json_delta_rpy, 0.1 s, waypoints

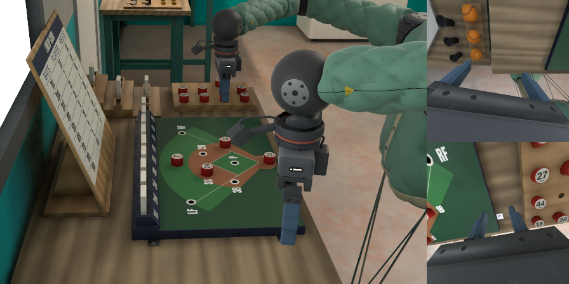R 605 -232 907, 0 0 -100, 23 -97 0, 46. L 419 592 1062, 0 0 -100, 0 -100 0, 110. Base. Camera 457 1313 1538, 10 -89 -45, -99 -13 4

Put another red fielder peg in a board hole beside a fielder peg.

{"right": {"position": {"x": 36.4, "y": -64.3, "z": -0.1}, "rotation": {"roll": -0.1, "pitch": -0.4, "yaw": 0.2}}, "left": {"position": {"x": -0.1, "y": 0.3, "z": -0.5}, "rotation": {"roll": 0.1, "pitch": 0.0, "yaw": 0.0}}, "base": {"forward": -0.1, "left": 0.4, "turn_left": 0.0}}
